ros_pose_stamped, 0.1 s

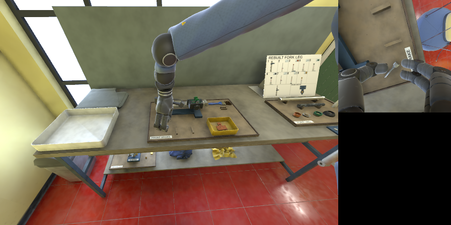R 568 33 54, 1 0 -100, -96 30 0, 28, tips 0 -26 159, 15 24 160, -15 25 160. Base. Camera 141 0 485, 77 3 -64, 4 -100 0
pose: {position: {x: 0.5683, y: 0.0329, z: 0.0537}, orientation: {x: -0.593, y: 0.805, z: 0.000, w: 0.004}}
gripper: {position: 0.0280}
thumb: {thumb_x: 0.0000, thumb_y: -0.0262, thumb_z: 0.1588}
index: {index_x: 0.0152, index_y: 0.0243, index_z: 0.1600}
middle: {middle_x: -0.0152, middle_y: 0.0245, middle_z: 0.1600}
base: {forward: 0.0000, left: 0.0000, turn_left: 0.000}

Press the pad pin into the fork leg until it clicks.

pose: {position: {x: 0.5663, y: 0.0360, z: 0.0364}, orientation: {x: -0.597, y: 0.802, z: 0.001, w: 0.003}}
gripper: {position: 0.0232}
thumb: {thumb_x: 0.0000, thumb_y: -0.0246, thumb_z: 0.1578}
index: {index_x: 0.0152, index_y: 0.0223, index_z: 0.1595}
middle: {middle_x: -0.0152, middle_y: 0.0225, middle_z: 0.1595}
base: {forward: 0.0000, left: -0.0001, turn_left: 0.000}
